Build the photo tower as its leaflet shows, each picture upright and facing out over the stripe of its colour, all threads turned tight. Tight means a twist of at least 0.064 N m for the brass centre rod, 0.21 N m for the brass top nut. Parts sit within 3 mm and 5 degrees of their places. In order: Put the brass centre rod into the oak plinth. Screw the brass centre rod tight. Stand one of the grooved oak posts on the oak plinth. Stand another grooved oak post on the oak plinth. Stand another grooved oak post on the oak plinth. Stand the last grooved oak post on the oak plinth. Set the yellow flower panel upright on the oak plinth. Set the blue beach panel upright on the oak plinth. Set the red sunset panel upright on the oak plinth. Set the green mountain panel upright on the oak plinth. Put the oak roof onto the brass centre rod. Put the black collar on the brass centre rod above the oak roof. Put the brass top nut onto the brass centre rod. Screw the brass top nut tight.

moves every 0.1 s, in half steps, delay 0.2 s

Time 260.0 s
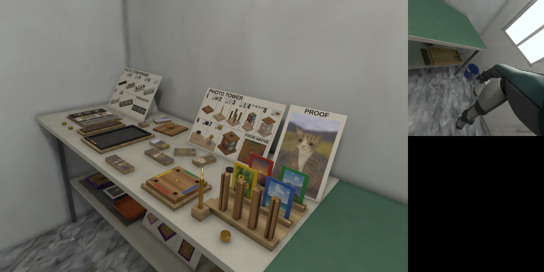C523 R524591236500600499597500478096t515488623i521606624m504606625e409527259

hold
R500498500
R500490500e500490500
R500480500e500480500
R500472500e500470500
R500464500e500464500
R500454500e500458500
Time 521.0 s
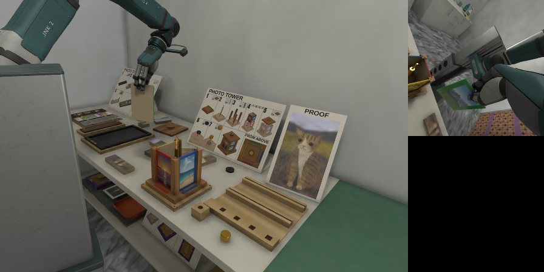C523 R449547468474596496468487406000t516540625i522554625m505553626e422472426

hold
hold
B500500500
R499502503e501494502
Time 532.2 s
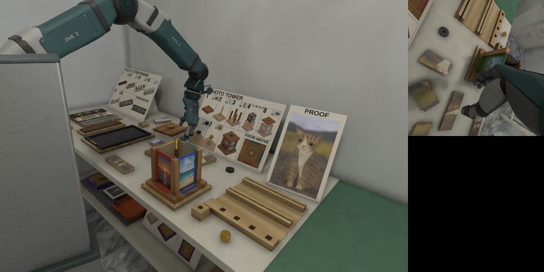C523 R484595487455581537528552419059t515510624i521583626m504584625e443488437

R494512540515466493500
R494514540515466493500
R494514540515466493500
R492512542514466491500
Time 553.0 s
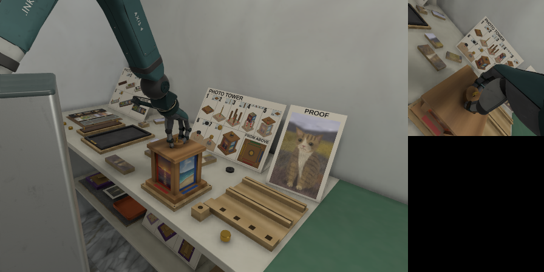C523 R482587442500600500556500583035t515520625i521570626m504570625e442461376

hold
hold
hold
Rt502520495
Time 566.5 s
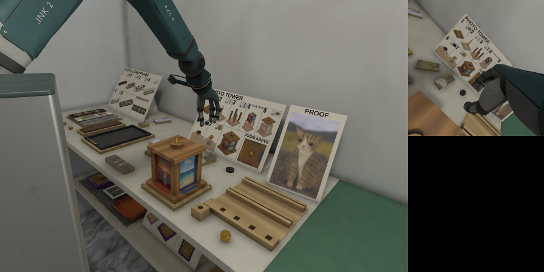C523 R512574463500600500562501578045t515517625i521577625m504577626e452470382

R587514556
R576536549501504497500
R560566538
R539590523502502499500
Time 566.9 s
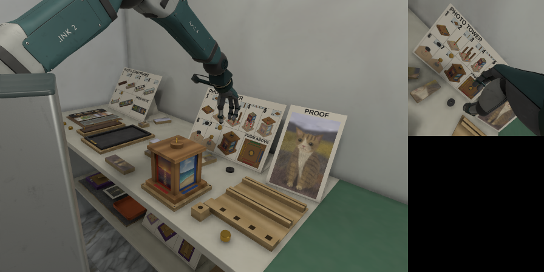C523 R529577475500600499565501576047t515516624i521578625m504578625e462485391

R518602509
R503606503
R500606500
R499602498
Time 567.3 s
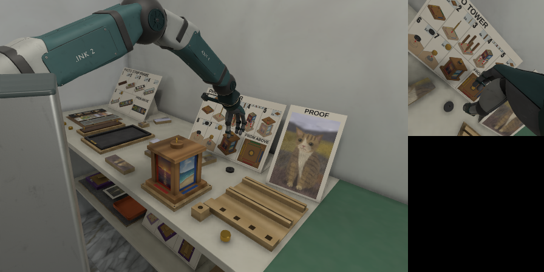C523 R534600478500600500566501575047t515516624i521578625m504578625e468500397

R499594498
R498574501
R498552501
R500530500
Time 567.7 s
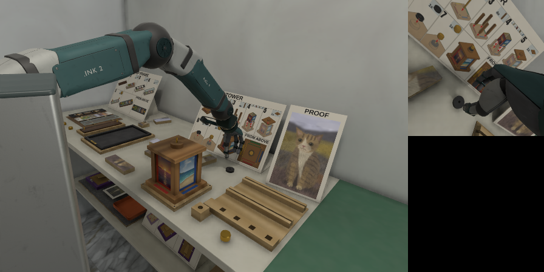C523 R534617478500600500566500575047t515516624i521578625m504578625e471513400

R499514498
hold
hold
hold
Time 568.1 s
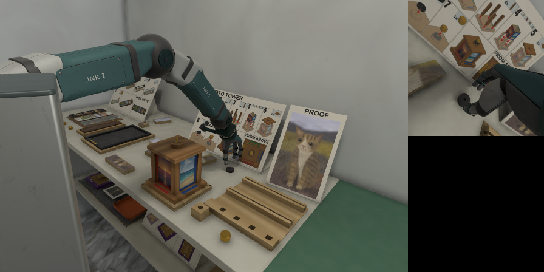C523 R534621478500600500566500575047t515516624i521578625m504578625e471516400

R500512500
R500526500
R500534500
R500534500
R499532498
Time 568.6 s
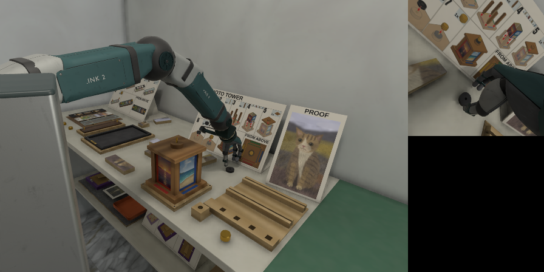C523 R534625478500600500566500575047t515516624i521578625m504578625e472519401

R499528498
R499516498
R500504500
R500502500500500500500
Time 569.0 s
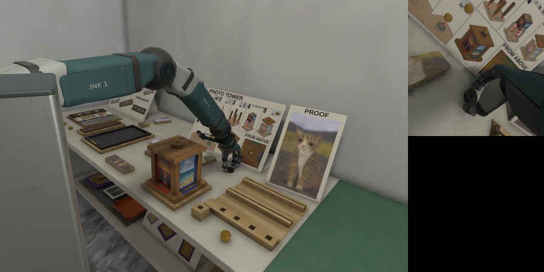C523 R534631478500600500566500575047t515516624i521577625m504578625e472524401

hold
Ri500501500
R499500498
Rt500505500i500495500m500495500
R500498500i500495500
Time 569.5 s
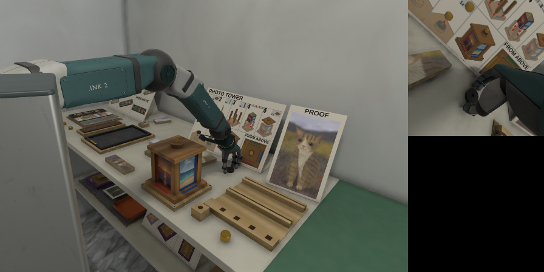C523 R534631478500600500566500575047t515516624i521577625m504578625e472524401

Rm500495500
Rt500504500i500495500m500495500
Ri500495500m500495500
Rt500503500i500495500m500495500
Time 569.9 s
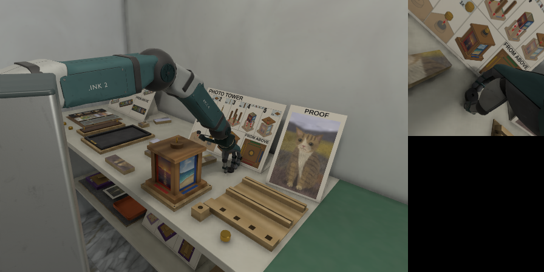C523 R534630478500600500566500575036t515521624i521572625m504572625e472523401

Rt500504500i500495500m500495500
Rt500499500i500495500m500495500
Rt500501500i500499500m500499500
Rt500506499i500498499
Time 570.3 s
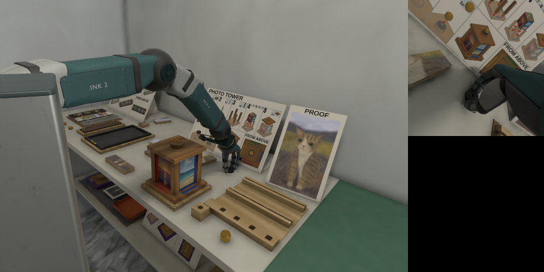C523 R534630478500600500566500575030t515522625i521567626m504567626e472523401

Rt501511498i500496499m500500499
Rm500498499
Rt500510498i500494498m500496498
Ri499493498
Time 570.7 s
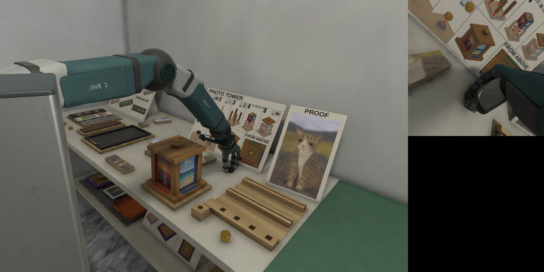C523 R534630478500600500566500575029t516524624i521567626m504568625e472523401

hold
Rt501509498m500496499
hold
R500496500
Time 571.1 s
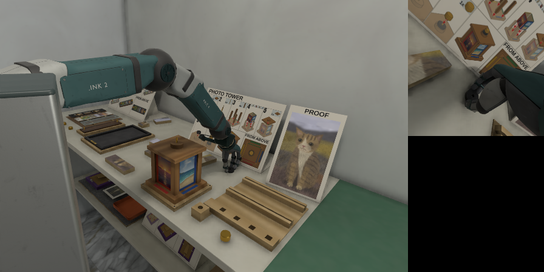C523 R534630478500600500566500575028t515524624i521566625m504567625e472523401

R500480500
R500458500
R500434500
R499416498
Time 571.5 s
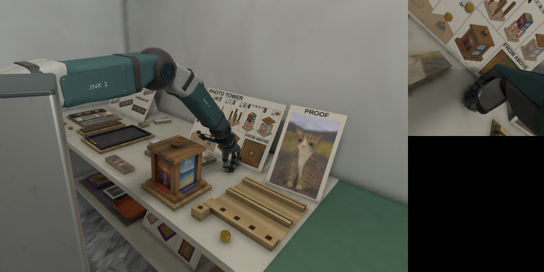C523 R534628478500600500566500575028t515524624i521566625m504567625e472520401

R497400499
R495392497
R479394488
R463402476498498501500
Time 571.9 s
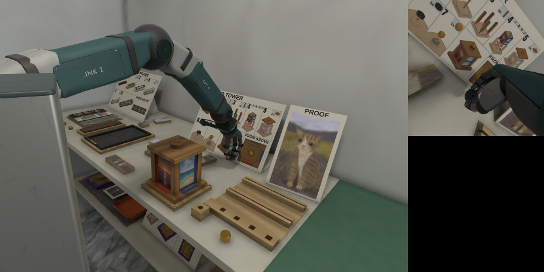C523 R534609477500600500566500575028t515524624i521566625m504566625e469504398

R442420462498496501500
R424438451
R413454444501496502500
R410462442498494501500
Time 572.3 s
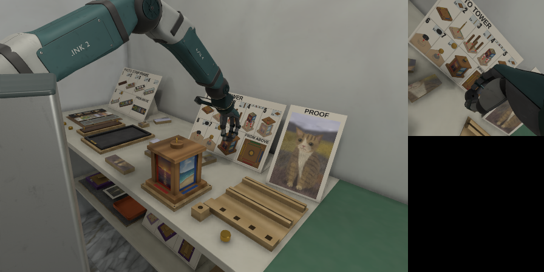C523 R523589470500600501564499577028t515524624i521566625m504566625e461484391

R408466443498494501500
R408468443499494503500
R408468441499494503500
R408466443498492501500
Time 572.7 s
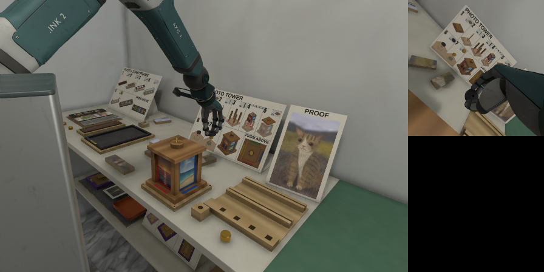C523 R504581457500600501561499579028t515524624i521566625m504566625e450468382

R416468447498492501500
R424472453499494503500
R440480464499496503500
R459488477499496503500
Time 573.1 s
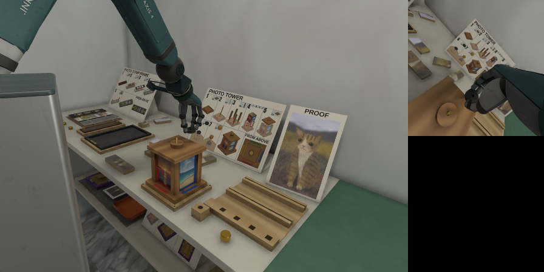C523 R489575447501600501557499582028t515524624i521566625m504566625e439457370

R480494490
R493498498498498501500
hold
hold
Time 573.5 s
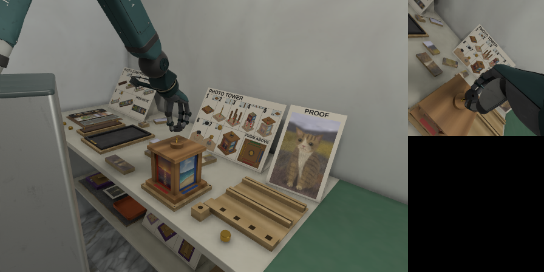C523 R482573442500600500556500583028t515524624i521566625m504566625e436455367

R501512502499502503500t500510498
R501522502497504505500
R501524502497504505500
R501520502
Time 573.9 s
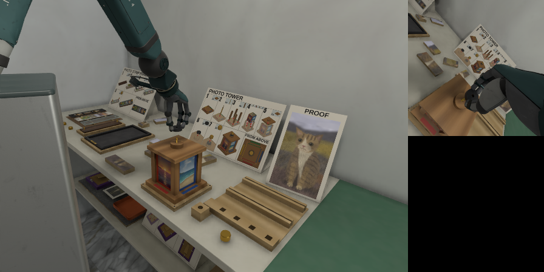C523 R481574442499600499556501583028t515524624i521566625m504566625e437456369

R500512500
hold
hold
hold
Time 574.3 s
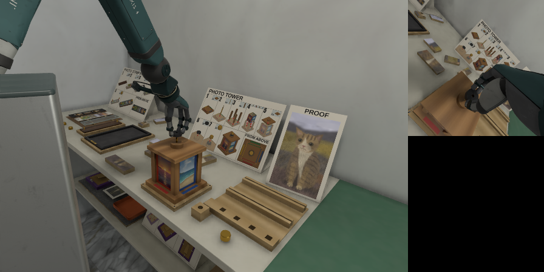C523 R482578443497600499557503582028t515524624i521566625m504567625e438457370

R500500500
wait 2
R500502500
R500502500498500501500
R501502502
R501502502498500501500
R500504500
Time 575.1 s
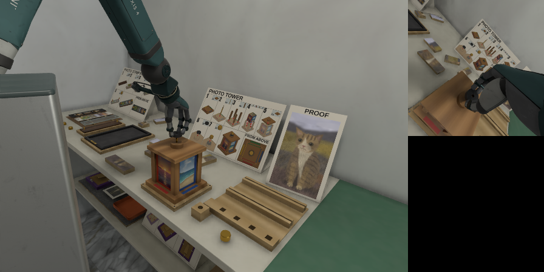C523 R482578443497600498557504582028t515524624i521566625m504567625e438457371

R500506500
R500508500
R500510500
R500508500
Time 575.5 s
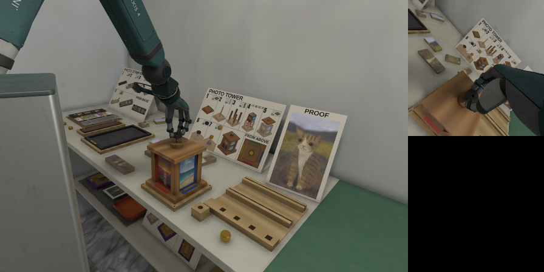C523 R482579443496600497557504582028t515524624i521566625m504567625e439458372

R500506500
R500508500
R500510500
R500510500
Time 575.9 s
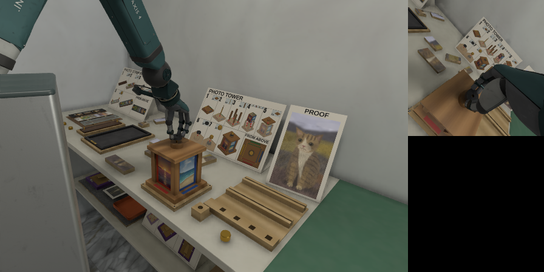C523 R482581443496600497557504582028t515524624i521566625m504567625e440458373

R500510500
R499512498
R500512500
R500508500
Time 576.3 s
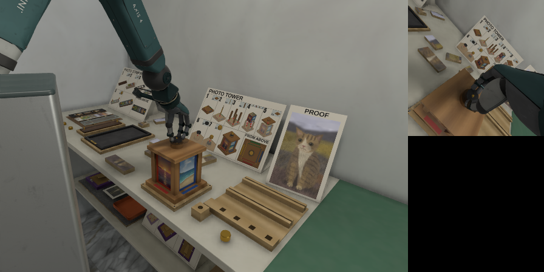C523 R482583443496600497557504582028t515524624i521566625m504567625e441459374

R500504500
hold
hold
hold
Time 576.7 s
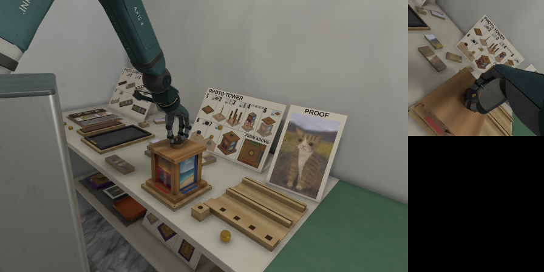C523 R482585443497600498557504582028t515524624i521566625m504566625e441460375

hold
Rt500505499i500497500m500498500
Rt500501500i500499500m500499500
Rt500498500i500502500m500502500
Rt500496500i500504500m500505500
Rt500492500i500510500m500511500
Ri500509500m500512500
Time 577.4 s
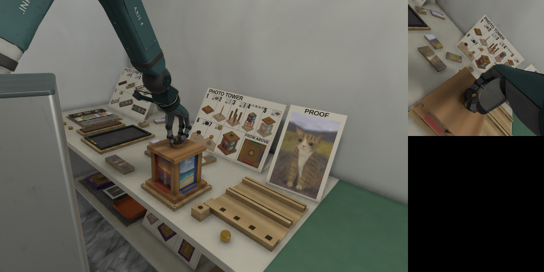C523 R482585443497600498557504582032t515521624i521568625m504568625e441460375

Rt500497500m501511500
Rm501503500
R500494500m500499500
R500482500m500497501
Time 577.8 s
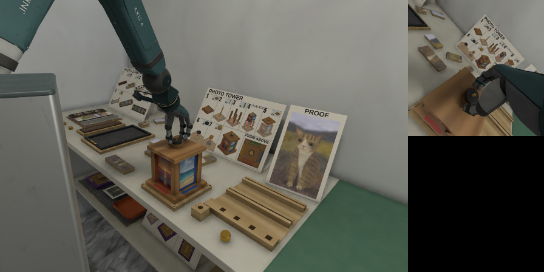C523 R482585443496600497557504582048t515516624i521577625m504580625e441460375

R500470500
R500460500m500499500
R500462500
R500470500
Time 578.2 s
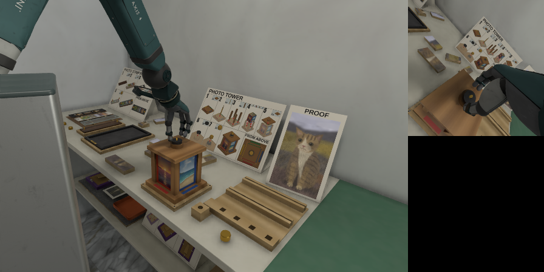C523 R482579443497600498557504582046t515516624i521577625m504577626e439458371

R500480500
hold
hold
hold
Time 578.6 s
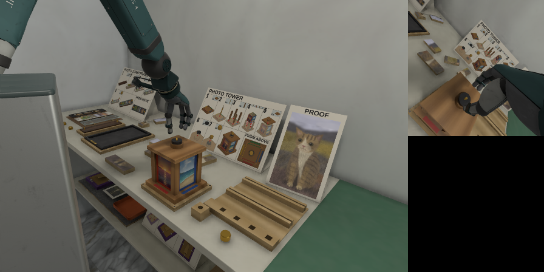C523 R482575443497600498557504582046t515516624i521577625m504577625e437456369

Rt500499500i500501500m500499500
Rt500493501i499508501m500491497
Rt500483501i497516501m501475480
Rt500479500i495523499m502468460
Rt500479498i495520497m501479460
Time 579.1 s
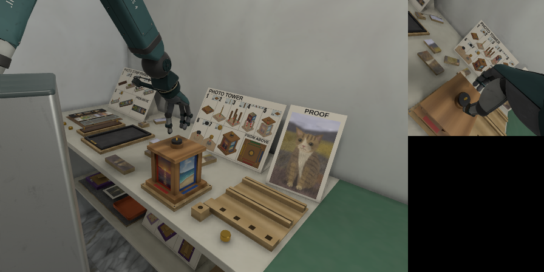C523 R482575443496600497557504582051t515509625i520585626m505566619e437456369

Rt500486497i497512497m501491473
Rm501499488
Rm501499494
Rm500500496
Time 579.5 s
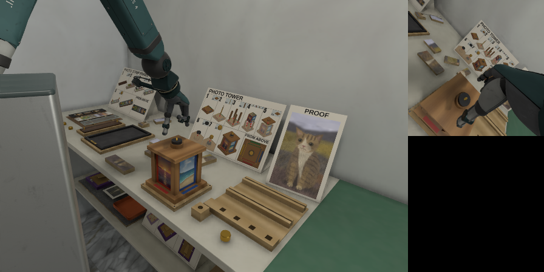C523 R482575443497600497557504582071t515488623i515605624m506544577e437456369

hold
hold
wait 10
R510504484500504500500t500517502i500483502
R521510466500508500500t500518502i500482502
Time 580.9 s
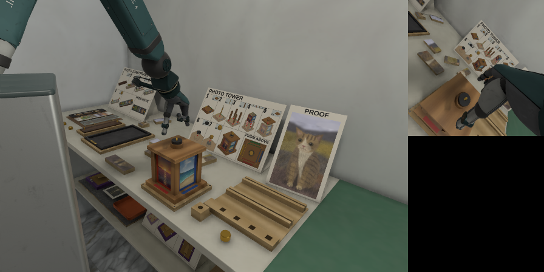C523 R482575443496600497557504582072t515488623i515605623m506544574e437456369

R535516445500514500500t500516501i500484501
R547520429501518497500t500512500i500488500
R554524418501522497500t500513500i500488500
R558526412499524498500t500505500i500497500
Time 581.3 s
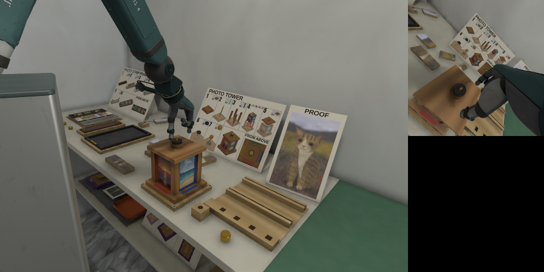C523 R490578431497600499566503575040t515509624i515583625m506544574e439456366

R561528407499524498500t501508500i501494500m500500497
R561526407499524498500t500503500i500497500m501500500
R561526407499526498500m500500501
R561526407499526498500t500501500i500497500m500500501
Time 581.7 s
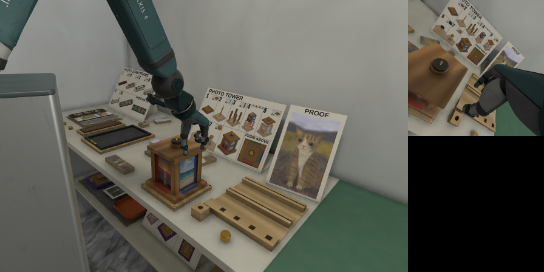C523 R500583415497600499577502564029t515516624i516577626m506544573e445456362

R562528405499526498500i499500500
R560530405499526496500
R558542410499524496500i500501500
R552556418499522498500
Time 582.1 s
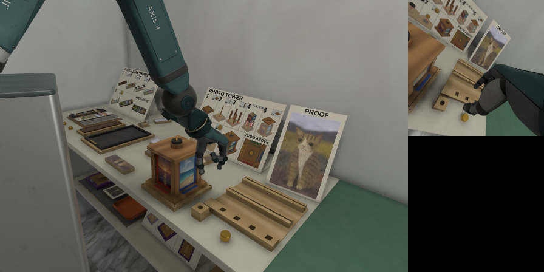C523 R512589397498600500587501548028t515517624i515576626m506544574e453459359

R539576437499516498500
R527592458499510498500
R514596479
R505588490
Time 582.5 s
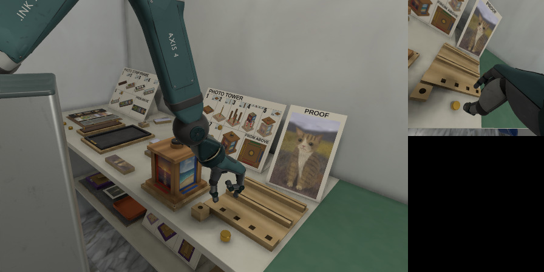C523 R521604385499600500593501537028t515517624i515576626m506544574e468468359

R501566496
R499544498
R499522498
hold
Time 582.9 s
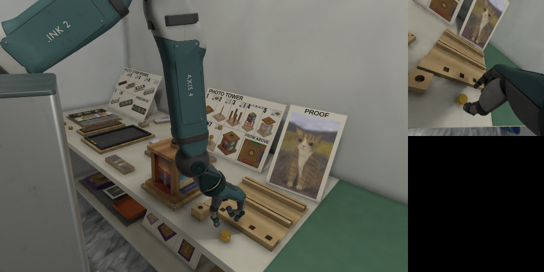C523 R521619383499600500593501537028t515517624i515576626m506544574e479480362

hold
hold
R500512500
R500526500
R501534502
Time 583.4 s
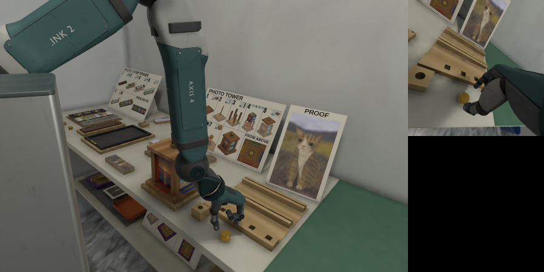C523 R521620383500600500593500537028t515517624i515576626m506544574e480481363

R501534502
R498532501
R499526498
R500516500
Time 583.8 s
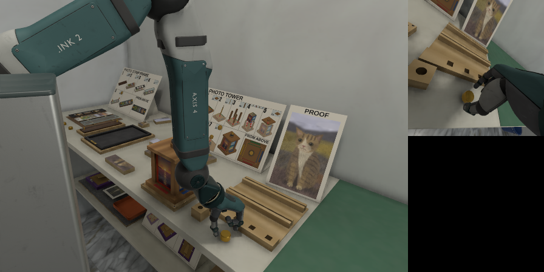C523 R521627383500600500593500537028t515517624i515576626m506544574e484488364

hold
hold
Rt500505500i500495500
hold
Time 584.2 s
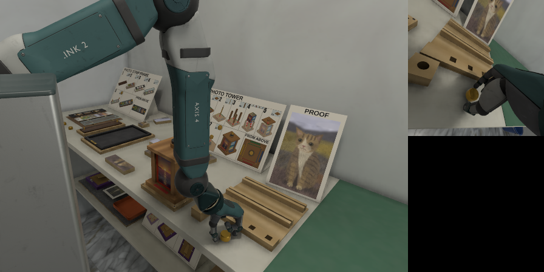C523 R521629383500600500593500537028t515517624i515576626m506544574e485490365

Rt500505500i500495500
Rt500505500i500494500
Rt500504500
Rt500504500i500494500
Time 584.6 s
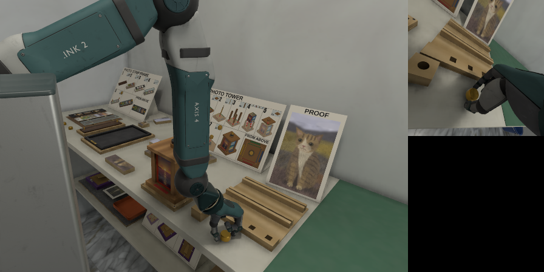C523 R521629383500600500593500537018t515524625i516569626m506544574e485489365

Rt500505500i500494500
Rt500505500i500496500
Rt500502499i500496499
Rt500506498i500493497m500500499
Rt500510497i501489496m500500497
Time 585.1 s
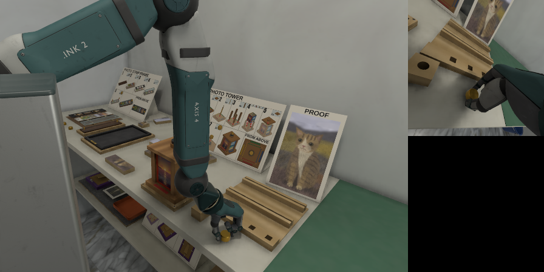C523 R521629383500600500593500537014t515526625i515566626m506544574e485489365

Rt501511497
Rm500500497
Rm500500497
Rm500500497
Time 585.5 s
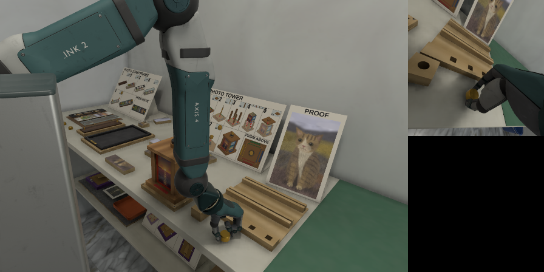C523 R521630383500600500593500537013t515527624i515565625m506544571e485490365

Rm500500497
hold
R500496500t500510498m500500497
R500480500
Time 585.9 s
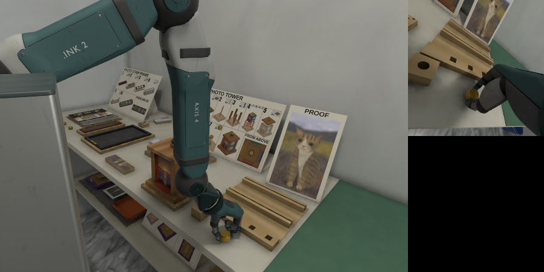C523 R521630383500600500593500537013t515527624i515565625m506544567e485490365

R499460498
R499438498m500501497
R500420500
R501404502
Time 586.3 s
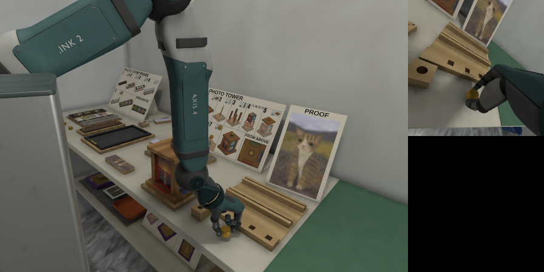C523 R521622383500600500593500537013t515527624i515565625m506544565e481483363

R497396503
R490396516500496500500
R481404531500490500500
R466420553500484500500
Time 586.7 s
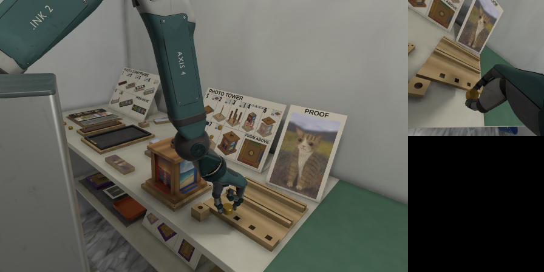C523 R520601384500600500593500538013t515527624i515565625m506545563e466466358

R453438571500480500500
R447456584501476502500
R445466591501474502500
R444470593500472500500
